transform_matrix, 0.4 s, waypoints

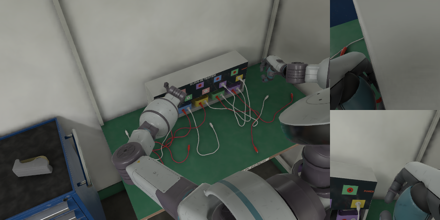R 684 -456 243, 43 10 -90, 82 -47 34, 7, tips 24 39 133, 26 78 135, 9 55 93. L 813 41 44, 28 -39 -88, 0 -92 40, 8, tips 24 -38 133, 26 -78 135, 9 -55 93. Base. Camera -124 405 1190, 64 -25 -73, -43 -90 -8
right matrix: 0.386 0.817 0.428 0.684 0.879 -0.467 0.098 -0.456 0.280 0.339 -0.898 0.243; gripper: 0.007; thumb: 0.024 0.039 0.133; index: 0.026 0.078 0.135; middle: 0.009 0.055 0.093
left matrix: 0.960 -0.004 0.281 0.813 0.109 -0.916 -0.386 0.041 0.259 0.401 -0.878 0.044; gripper: 0.008; thumb: 0.024 -0.038 0.133; index: 0.026 -0.078 0.135; middle: 0.009 -0.055 0.093
base: 0.000 0.000 0.000

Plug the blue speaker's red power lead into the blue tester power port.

right matrix: 0.386 0.817 0.428 0.685 0.879 -0.467 0.097 -0.456 0.280 0.339 -0.898 0.243
left matrix: 0.964 -0.101 0.248 0.745 -0.008 -0.936 -0.351 0.044 0.268 0.336 -0.903 0.117; middle: 0.009 -0.055 0.092
